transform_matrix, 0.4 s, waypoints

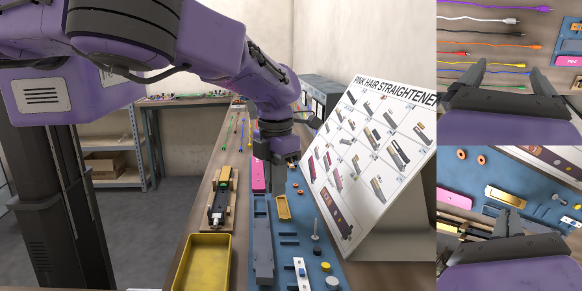R 480 -117 66, 1 1 -100, 53 -85 0, 9. L 456 385 121, 16 -2 -99, -15 -99 0, 94. Base. Camera 423 -661 348, -10 94 -32, 99 9 -7
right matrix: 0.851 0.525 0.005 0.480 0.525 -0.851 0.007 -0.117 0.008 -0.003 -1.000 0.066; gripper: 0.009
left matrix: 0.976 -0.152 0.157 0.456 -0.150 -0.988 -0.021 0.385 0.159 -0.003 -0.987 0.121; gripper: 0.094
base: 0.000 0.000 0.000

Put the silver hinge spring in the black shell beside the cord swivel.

right matrix: 0.490 0.872 -0.002 0.396 0.872 -0.490 0.006 -0.126 0.004 -0.005 -1.000 0.079; gripper: 0.000
left matrix: 0.976 -0.152 0.157 0.456 -0.150 -0.988 -0.021 0.386 0.159 -0.003 -0.987 0.121
